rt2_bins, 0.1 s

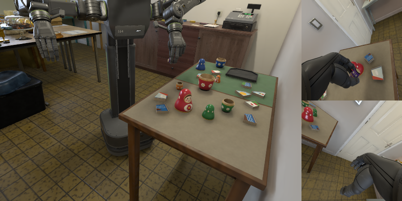R 503 -431 1002, 0 0 -100, 99 10 0, 60, tips 12 2 105, 18 75 105, 3 76 105, -11 76 102, -23 77 91. L 604 21 973, 0 0 -100, -97 26 0, 15, tips 13 -24 105, 20 -52 106, 6 -52 106, -8 -34 51, -18 -34 46. Base. Camera 1231 -390 1205, -77 39 -51, 43 90 5

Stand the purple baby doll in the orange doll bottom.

0 128 128 128 128 128 128 64 128 128 128 128 128 128 128 128 128 128 128 128 128 128 128 128 128 128 128 128 128 255 128 128 128 128 128 128 128 128 128 128 128 128 128 128 128 135 132 139
